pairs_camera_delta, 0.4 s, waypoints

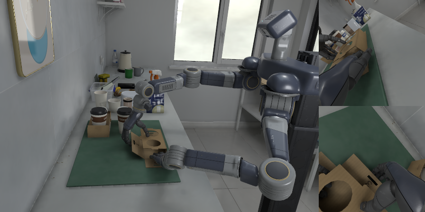R -98 154 1136, 31 85 43, -89 42 -17, 73, tips 15 2 125, 21 91 125, 4 91 125, -12 91 122, -27 92 108. L 29 288 1022, -10 85 51, 21 52 -83, 30, tips 55 -104 74, 26 -143 97, 5 -154 100, -18 -147 95, -40 -123 85. Base. Camera 584, 6 -94 -33

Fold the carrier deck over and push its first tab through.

R: position x=+8 y=+4 z=-15 rotation rx=-0.9 ry=-23.3 rz=-4.3 grip=-1 thumb thumb_x=+0 thumb_y=+1 thumb_z=-1 index index_x=+0 index_y=+0 index_z=+0 middle middle_x=+0 middle_y=+0 middle_z=+0 ring ring_x=+0 ring_y=+0 ring_z=+0 little little_x=+0 little_y=+1 little_z=+0 | L: position x=+1 y=+4 z=+1 rotation rx=-2.0 ry=+0.5 rz=-0.3 grip=-15 thumb thumb_x=+1 thumb_y=+0 thumb_z=+0 index index_x=+5 index_y=+2 index_z=+2 middle middle_x=-3 middle_y=+10 middle_z=+10 ring ring_x=+0 ring_y=+0 ring_z=+0 little little_x=+0 little_y=+0 little_z=+1 | base forward=+0 left=+0 turn_left=+0.0
